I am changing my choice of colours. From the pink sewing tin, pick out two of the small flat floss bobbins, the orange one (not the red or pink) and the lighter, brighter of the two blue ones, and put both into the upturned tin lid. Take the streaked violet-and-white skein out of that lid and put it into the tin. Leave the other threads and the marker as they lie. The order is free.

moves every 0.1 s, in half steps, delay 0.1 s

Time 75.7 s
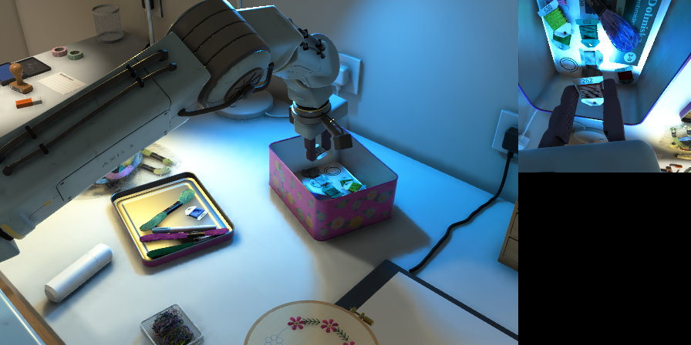C536 R519647474510598515431518430031e485559397

R420490490516468482500
R410502487516464479500
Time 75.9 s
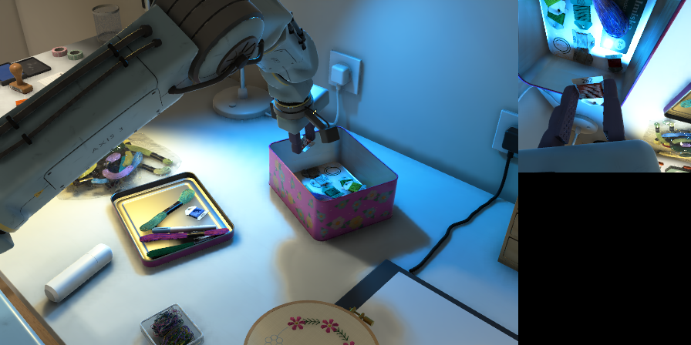C536 R511645472515596522441527424031e482551394

R402508487512462477500
R400512487506460479500
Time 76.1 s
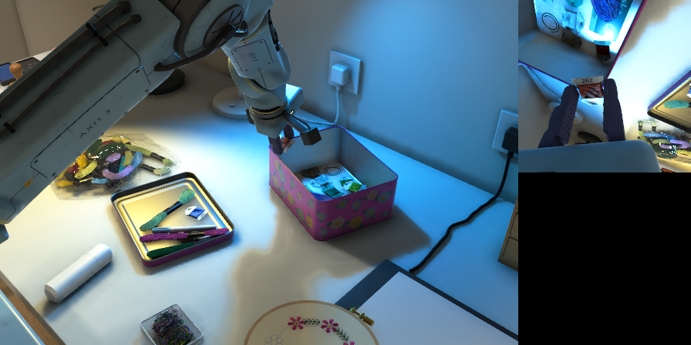C536 R501646471519593530455536418031e475543396

R404514485500462483500e412452547
R403516483492462487500
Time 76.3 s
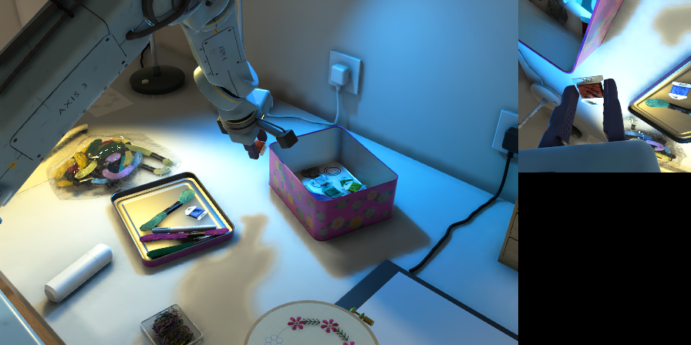C536 R490647469521591535471540413030e466537401

R399516482483460490500
R397516481476460492500
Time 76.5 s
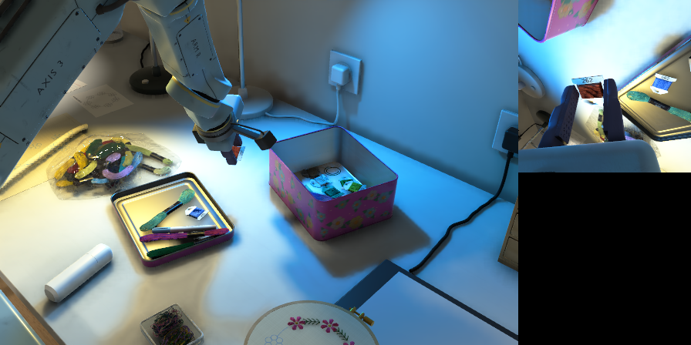C536 R479649467520592534486538408030e458535405

R397518478472462497500
R397524478470462503500
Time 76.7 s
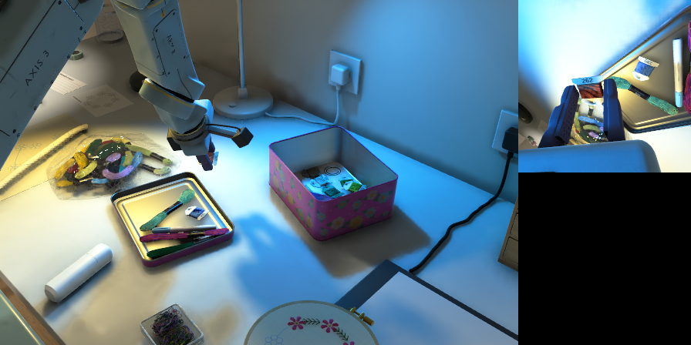C536 R468650465518594528501529404030e455534406

R401534479471464506500
R413548483472468507500
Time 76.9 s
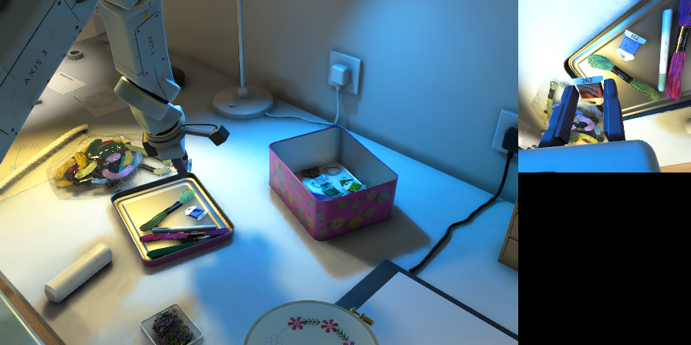C536 R457653463514597520515518403030e455536409

R426558485477472508500
R452562491484478505500
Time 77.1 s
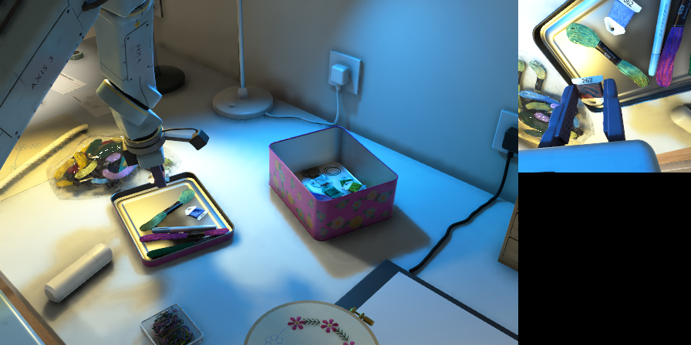C536 R448659461510599512526509404030e456542413

R472560494489484504500
R487548498
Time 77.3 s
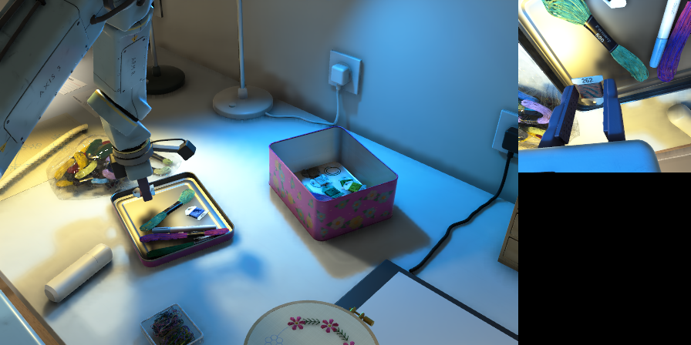C536 R443666460507599507533504406030e456547417

R498534499500498500510
R500516500500500500507
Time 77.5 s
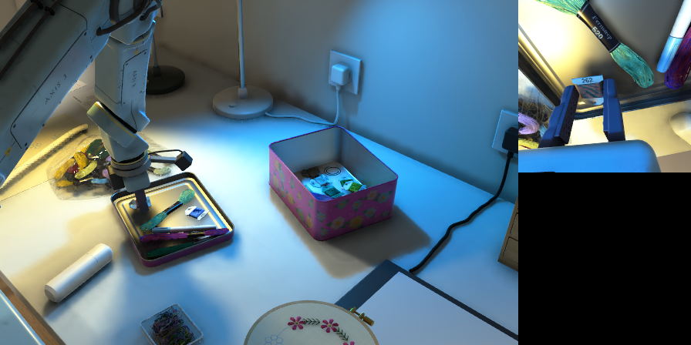C536 R442671460506600506535503406030e455550419

R499504502500500500500
R500502500
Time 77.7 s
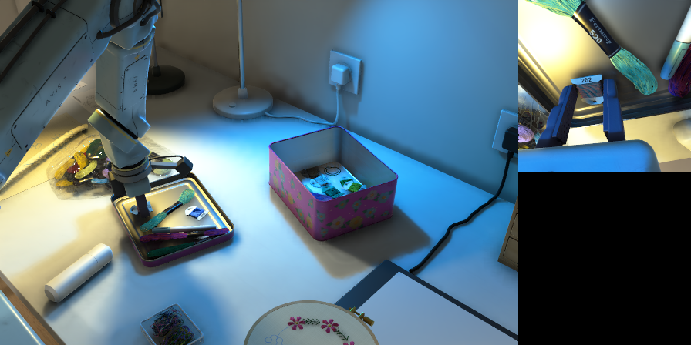C536 R442672460506600506535503406038e455550419

hold
hold
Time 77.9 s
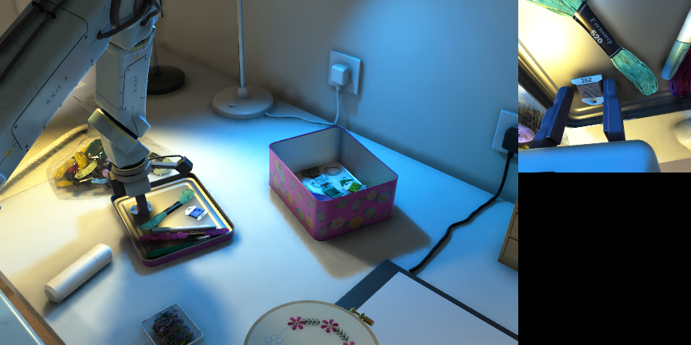C536 R442672460507600506535503406038e455550419

R500474497
R499444492506500499534
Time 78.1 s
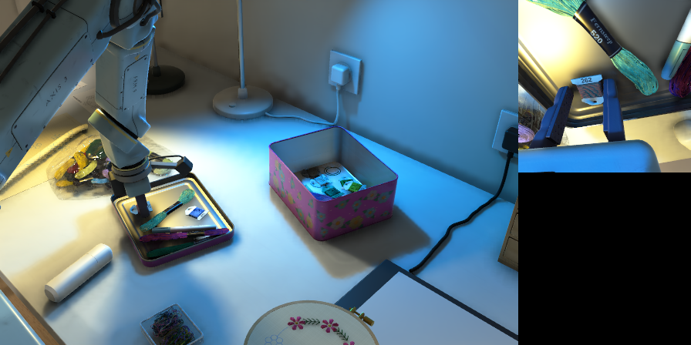C536 R442672459507600506535503406038e455549418

R496420482517500498500
R492414474525500496500e456404449
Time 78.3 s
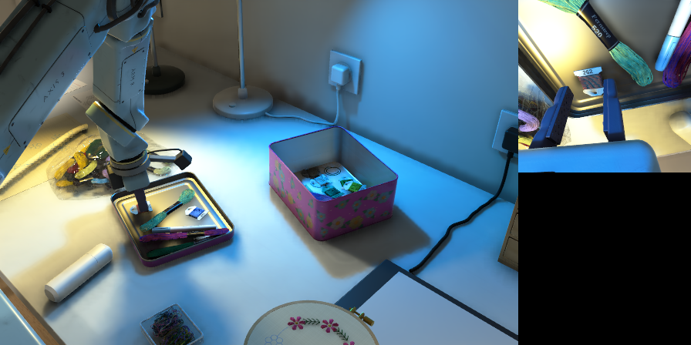C536 R442664458507599509535506407043e453540413

R490430473522500497500
R492452474517498498500
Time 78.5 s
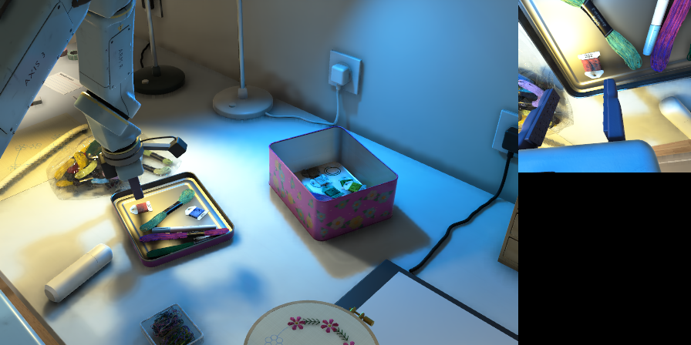C536 R441654455509598519535515408069e447531408

R492464477514500498500e487462468
R491464476513500500500e520472457
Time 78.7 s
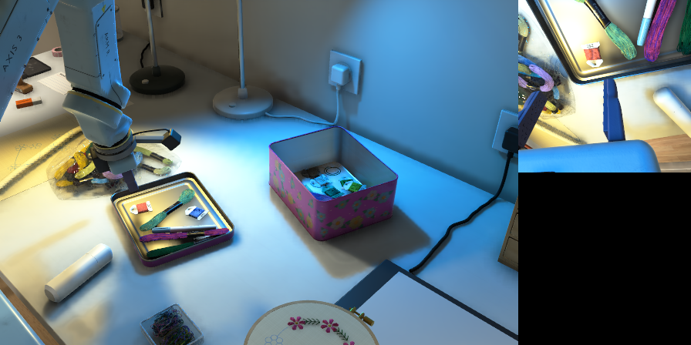C536 R440650452509596525537520409072e445526405

R492462474513500500500e529474452
R492462474513500500500e519474454
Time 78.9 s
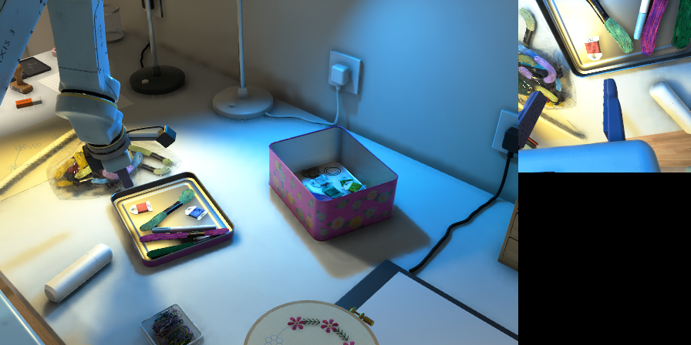C536 R439646450509595530536524410072e448523399

R495476484508500499500
hold
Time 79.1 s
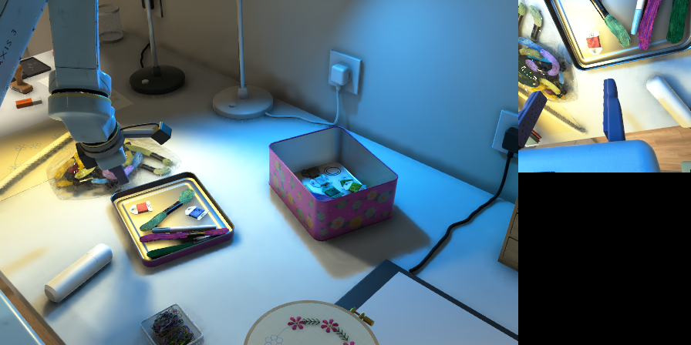C536 R438642447510594534536529411072e449521396

hold
hold
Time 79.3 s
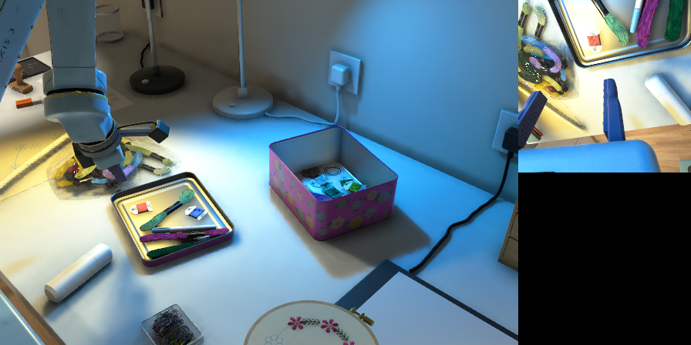C536 R438642447510593534536529411072e449521396

R498500499
hold
hold
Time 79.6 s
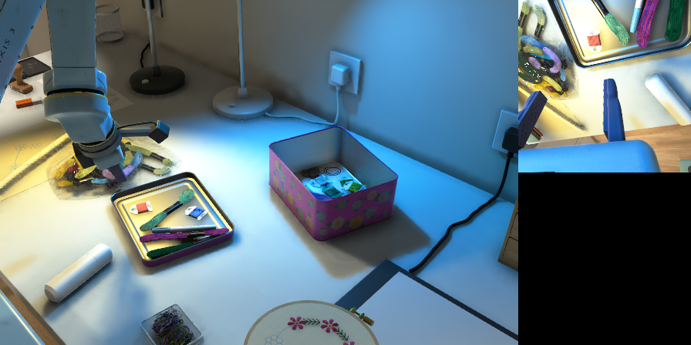C536 R438642447510593534536529411072e449521396

hold
hold
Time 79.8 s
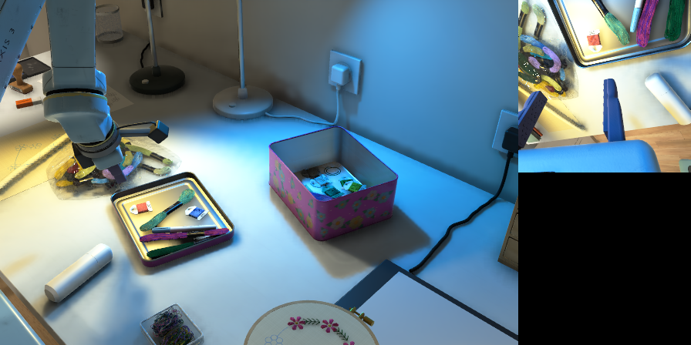C536 R438642447510593534536529411072e449521396

hold
hold
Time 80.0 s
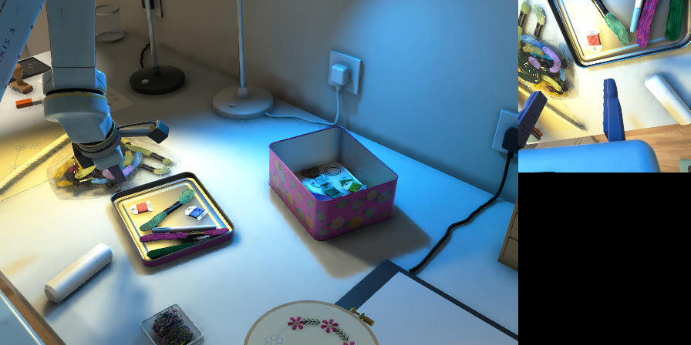C536 R438642447510593534536529411072e449521396

hold
hold
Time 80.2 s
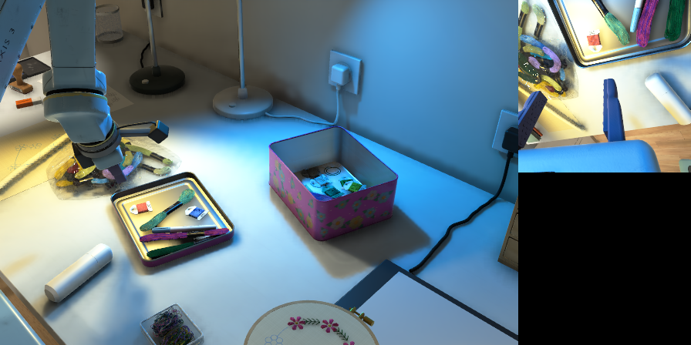C536 R438642447510593534536529411072e449521396

hold
hold
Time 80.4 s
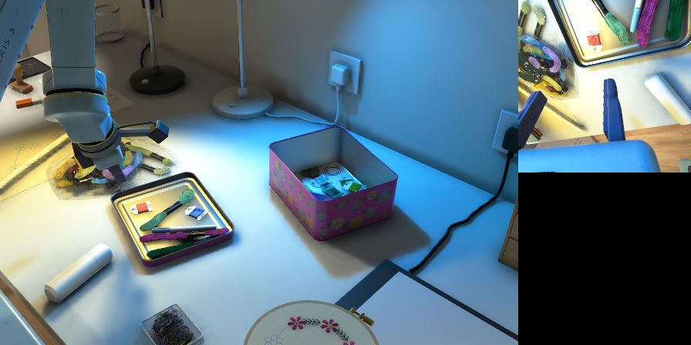C536 R438642447510593534536529411072e449521396

done
